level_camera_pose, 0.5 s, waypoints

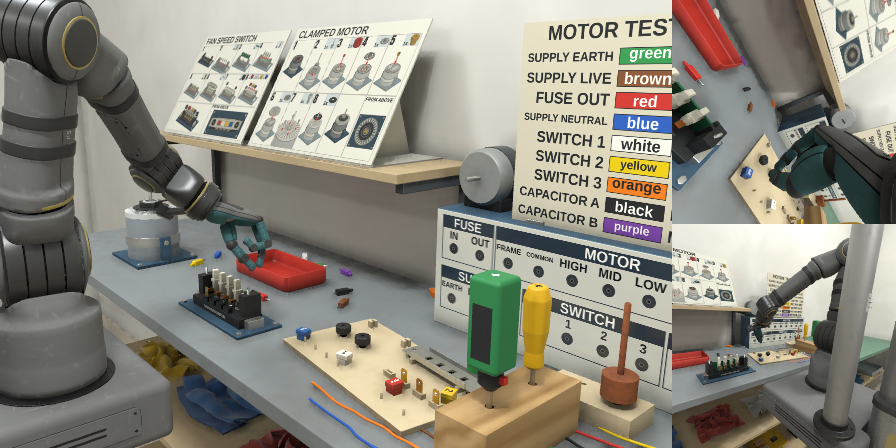R -132 304 1004, 31 93 -19, 84 -17 52, 0, tips 13 33 103, 14 47 104, 5 36 62. Base. Camera 442, 0 23 97, 100 0 0
R467576501531593481584483552000t500500500i500500500m500500500 B500500500

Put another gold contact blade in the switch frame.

R494575479525593474585492552000t500501500i499498500m500500497
